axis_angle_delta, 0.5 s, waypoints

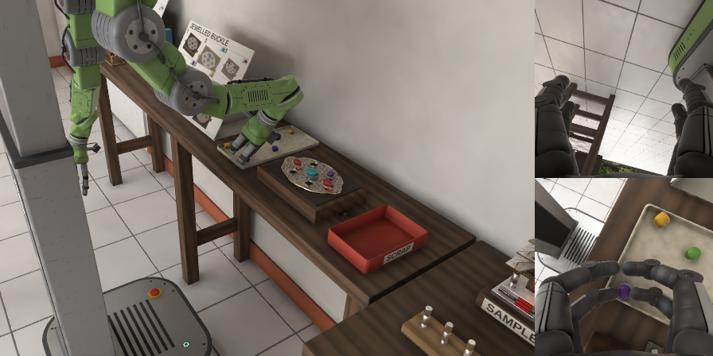R 397 -31 812, -25 45 -86, 88 48 0, 1, tips 18 -11 128, 18 6 127, -18 14 131, -18 -15 131. L -6 440 592, -34 8 -94, 24 -96 -17, 126, tips 18 74 147, 18 -74 147, -18 -74 147, -18 74 147. Base. Camera -211 -1054 1478, 48 70 -53, 84 -55 3

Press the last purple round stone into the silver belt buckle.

right position: 0.0 0.1 3.1; rotation: 0.45 0.83 0.33 0.1; thumb: 0.0 -0.1 0.0; index: 0.0 -0.1 0.0; middle: 0.0 -0.9 -0.5; ring: 0.0 0.9 -0.4
left position: 0.0 0.0 0.0; rotation: -0.44 -0.90 -0.06 0.1; ring: 0.0 0.0 0.0
